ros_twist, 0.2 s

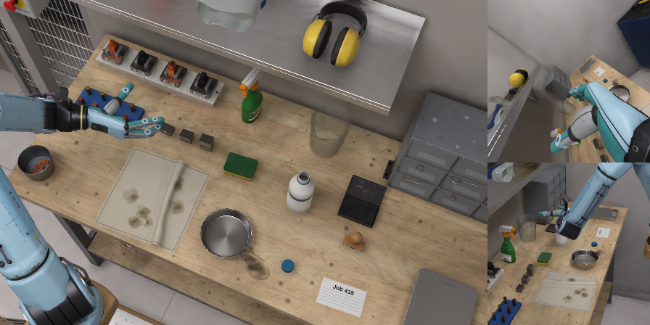R 675 1 423, 91 -39 -15, -41 -90 -15, 96, tips 15 -12 123, 21 106 124, 4 106 125, -13 107 122, -28 104 102. Camera 69 -527 1621, 42 18 -89, 40 -91 0

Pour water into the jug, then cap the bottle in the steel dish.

twist: {linear: {x: 0.026, y: -0.180, z: -0.151}, angular: {x: 0.14, y: 0.31, z: -0.33}}
gripper: {position: 0.096}
thumb: {thumb_x: 0.000, thumb_y: 0.000, thumb_z: 0.000}
index: {index_x: 0.000, index_y: 0.000, index_z: 0.000}
middle: {middle_x: 0.000, middle_y: 0.000, middle_z: 0.000}
ring: {ring_x: 0.000, ring_y: 0.000, ring_z: 0.000}
little: {little_x: 0.000, little_y: 0.000, little_z: 0.000}
